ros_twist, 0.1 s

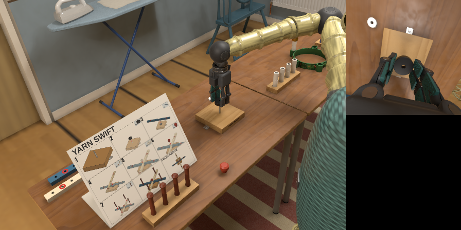R 532 -461 109, 0 0 -100, -85 52 -1, 43. Base. Camera 278 706 959, 30 -73 -61, -94 -32 -9

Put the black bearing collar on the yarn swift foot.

twist: {linear: {x: 0.000, y: 0.005, z: -0.001}, angular: {x: 0.00, y: 0.10, z: 0.00}}
gripper: {position: 0.034}
cmd_vel: {linear: {x: 0.000, y: 0.000}, angular: {z: 0.00}}
